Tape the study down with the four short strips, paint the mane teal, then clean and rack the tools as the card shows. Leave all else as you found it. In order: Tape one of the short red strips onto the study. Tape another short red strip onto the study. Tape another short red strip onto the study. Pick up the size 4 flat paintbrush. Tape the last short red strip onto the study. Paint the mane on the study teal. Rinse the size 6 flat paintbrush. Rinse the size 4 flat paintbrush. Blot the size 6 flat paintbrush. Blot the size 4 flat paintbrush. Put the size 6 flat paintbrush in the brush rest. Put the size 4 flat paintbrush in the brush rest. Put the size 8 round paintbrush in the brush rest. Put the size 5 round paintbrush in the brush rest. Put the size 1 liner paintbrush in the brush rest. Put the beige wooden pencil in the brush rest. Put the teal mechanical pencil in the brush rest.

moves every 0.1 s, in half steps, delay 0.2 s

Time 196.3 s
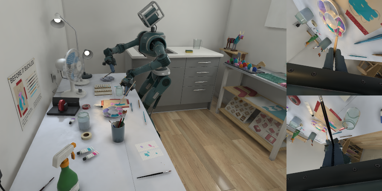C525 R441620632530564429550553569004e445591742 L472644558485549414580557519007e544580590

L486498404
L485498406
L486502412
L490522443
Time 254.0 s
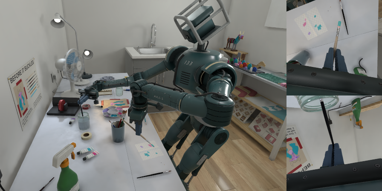C525 R412623490471512405596499470004e499612567 L499623416500600500471500404007e559565370

R497498506
hold
hold
R497484493 L502520521497470504500
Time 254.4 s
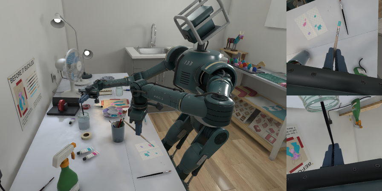C525 R412622492471511405596499471004e499611568 L499623416500600500471500404007e559565370

R494466489500500502500 L504540542495442507500
R494454487 L507552550494430511500
R496452489 L505550550496428511500e469514514
R496446491 L507548550496428511500
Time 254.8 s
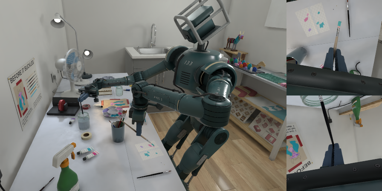C525 R411618490471511405596500471004e498609568 L499629421497600497497497400007e555567371

R497440493 L505548550495428513500
R497438495 L507550550497428514500
R499442496 L506546546499434514500
R501464496 L505528529500458510500
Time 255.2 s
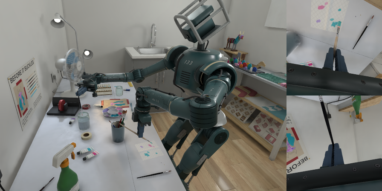C525 R410606489471511405596500470004e495604570 L501639432491599491547497412007e546572376

R500488498 L502510511501484504500
hold
R500500500
L500502500
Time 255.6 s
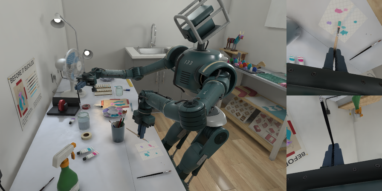C525 R410600488471511405596500470004e495602570 L502644437488599489568500427007e544575378

L498518500
R500500500 L498534500
L500544500
L500542498
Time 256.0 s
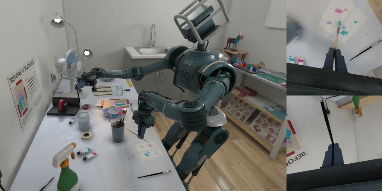C525 R410600488471511405596500470004e495602570 L501647437488599489568500427007e543577379

L497534495
L491524492500498500500
L491520492
L493518493
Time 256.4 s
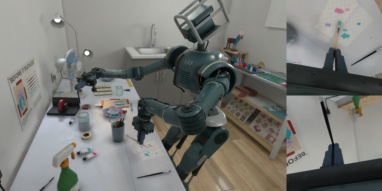C525 R410600488471511405596500470004e495602570 L501654437488599489568500427007e543580379

L495512495
L496506497
L496502497
hold
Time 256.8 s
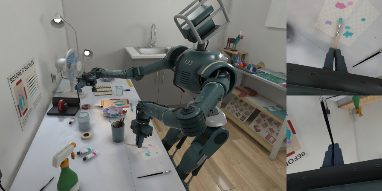C525 R410600488471511405596500470004e495602570 L499657435488599489568500427007e543581379

L496502497
hold
L498502498
L498502498
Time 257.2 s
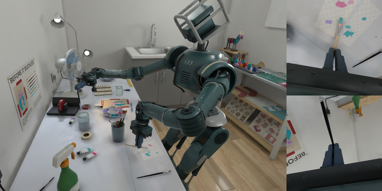C525 R410600488471511405596500470004e495602570 L499658435488599489568500427007e543581379

L496502497
hold
L498502498
L498502498
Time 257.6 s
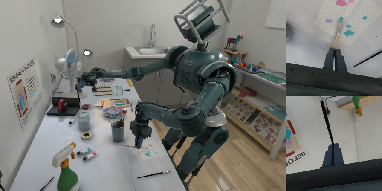C525 R410600488471511405596500470004e495602570 L498658434488599489568500427007e543581379

L496502497
L496500497
L496494497
L496488497
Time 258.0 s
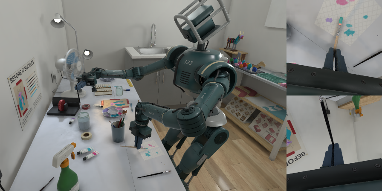C525 R410600488471511405596500470004e495602570 L498658434488599489568500427007e543581379

L498492498
L498504498
L498510498e498500502
L498510500e495498503
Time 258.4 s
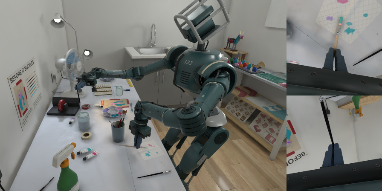C525 R410600488471511405596500470004e495602570 L498657434488599489568500427007e544581379

L498506500
L498504498
L498502498
L498502498
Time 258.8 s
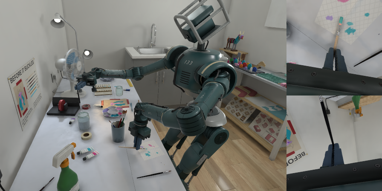C525 R410600488471511405596500470004e495602570 L497659433488599489568500427007e543581379

L496502497
hold
hold
L498502498
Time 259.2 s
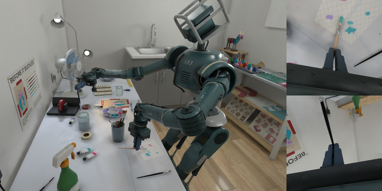C525 R410600488471511405596500470004e495602570 L497659433488599489568500427007e543581379

L496502497
L496502497
hold
L498502498
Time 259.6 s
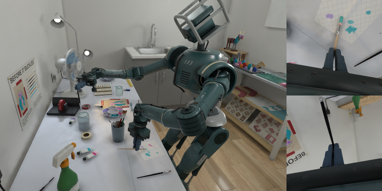C525 R410600488471511405596500470004e495602570 L496659432488599489568500427007e543581379

L496502497
L496500497
L496492497
L496488497
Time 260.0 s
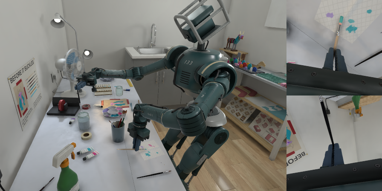C525 R410600488471511405596500470004e495602570 L496659432488599489568500427007e543581379

L498494498
L498504498
L498510500
L498510500
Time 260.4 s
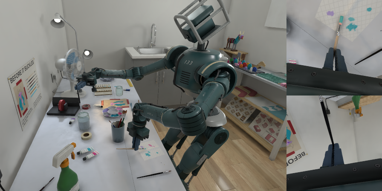C525 R410600488471511405596500470004e495602570 L495658431488599489568500427007e544580379

L498506500
L498504498
hold
L498502498
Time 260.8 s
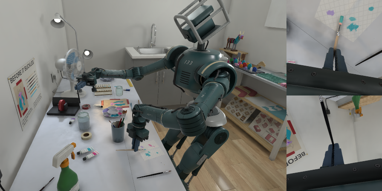C525 R410600488471511405596500470004e495602570 L495660431488599489568500427007e543581379

L498502498
L496502497
L496502497
L498502498
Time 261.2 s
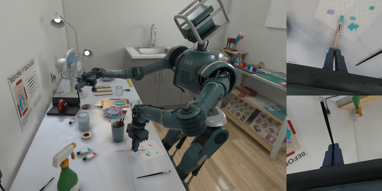C525 R410600488471511405596500470004e495602570 L495660431488599489568500427007e543581379

L498502498
hold
L498502498
L498502498
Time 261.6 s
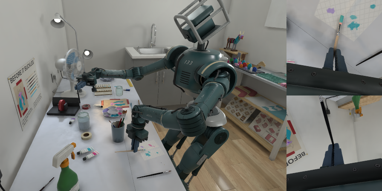C525 R410600488471511405596500470004e495602570 L494660430488599489568500427007e543581379

L496502497
hold
hold
hold
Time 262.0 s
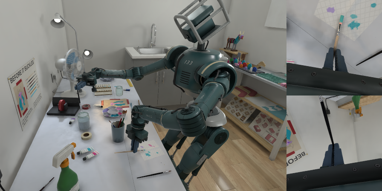C525 R410600488471511405596500470004e495602570 L494661430488599489568500427007e543581379

hold
hold
R547502488518488512500 L498474498
R594506475538476523500 L499446496
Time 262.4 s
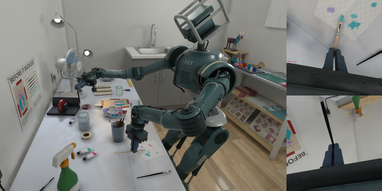C525 R410600488471511405596500470004e495602570 L494661430488599489568500427007e543581379

R617510471545470529500 L507434485502500498500
R617510471545468531500 L516440468
R615512473545466529500 L525446444503500494500
R615510475543464529500 L536452427505500495500
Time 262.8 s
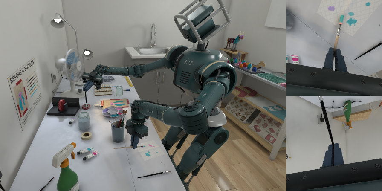C525 R429601483482531407597521489004e496598581 L494650428488599490568500427007e548576376

R615508475542462526500 L542454418507500493500
R617508475540458526500 L542454416505500493500
R615508475538456523500 L540454418505502493500
R614508477537454521500e475460469 L540456418505502493500
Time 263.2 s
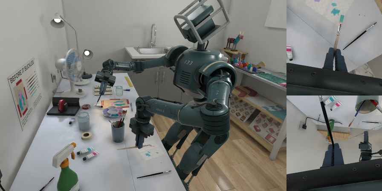C525 R453603478496557418589539523004e494591583 L502640412492600494568501427007e565571367

R614506479535452519500 L540456416505500493500
R614506479534450516500 L540454418505500495500
R614506479532448514500 L542454418505500495500
R614504479530448512500 L539458424505500495500
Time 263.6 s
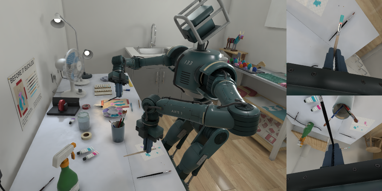C525 R477605473511577437568541561004e489583575 L510630394497600498568500427007e583568364

R614502481529446508500 L525474452
R612502480528444505500 L509490483500500498500
R611504482524444501500
R609504482523444498500 L498500500
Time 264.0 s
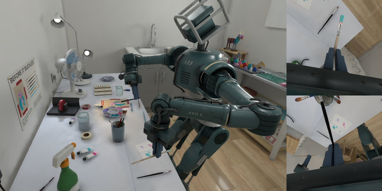C525 R501605468524589462536528589004e485577558 L517623382499600500568501427007e591567364

R599512484523442496500
R586526488522442492500
R569544493521444488500
R549562497519446485500
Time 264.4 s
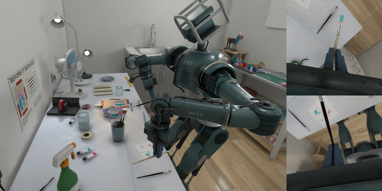C525 R523607465535593491495511599004e486576537 L517623382500600500568500427007e591567364

R530580502517446483500
R515594507516444481500e526534448
R506604509516444479500e528524446
R500600508514450480500e529512444
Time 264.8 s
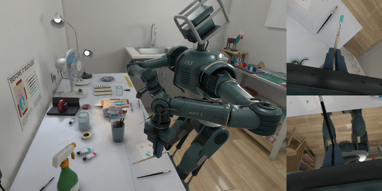C525 R532622464544587520457501590004e492583524 L517623382500600500568500427007e591567364

R499564506508468487500e519504463
hold
hold
hold
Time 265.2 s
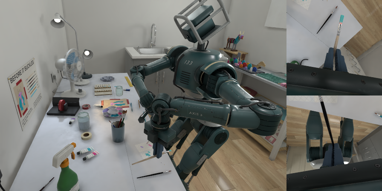C525 R533638466545579542432500573004e496585516 L517623382500600500568500427007e591568364

R500522500
R500544500
R504548503
R506538503
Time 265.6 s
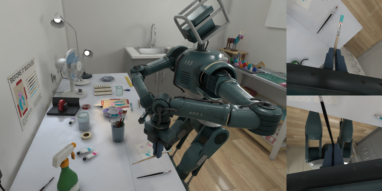C525 R533641466545579541432500573004e497587516 L517623382500600500568500427007e591567364

R507530505
R509524508
R507516507
hold
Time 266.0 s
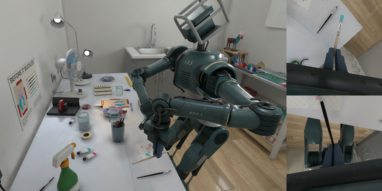C525 R534649467544580541432500573004e497590517 L517623382500600500568500427007e591567364

R502502502
R502502502
R502502502
R502502502
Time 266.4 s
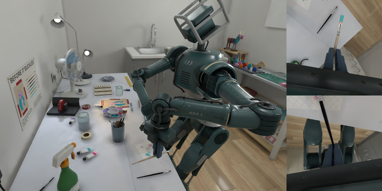C525 R535651468544580541432500573004e497591517 L517623382500600500568500427007e591567364

R504502503
hold
R502502502
R502502502
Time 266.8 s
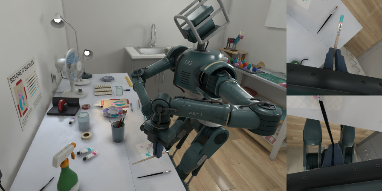C525 R535651468544580541432500573004e497591517 L517623382500600500568500427007e591567364

R504502503
hold
R502502502
R502500502
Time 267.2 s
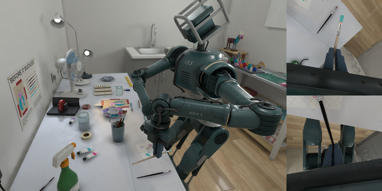C525 R536651469544580541432500573004e497592518 L517623382500600500568500427007e591567364

R504494503
R504488503
R504492503
R502502502
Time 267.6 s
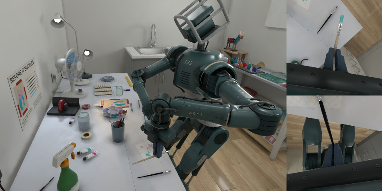C525 R536651469545580541432500573004e497591518 L517623382500600500568500427007e591567364

R502510502
R502512500
R502508500
hold
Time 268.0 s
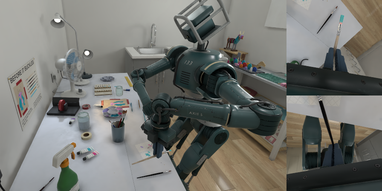C525 R536651470545579541432500573004e497592518 L517623382500600500568500427007e591567364

R502502502
hold
R504502503
hold
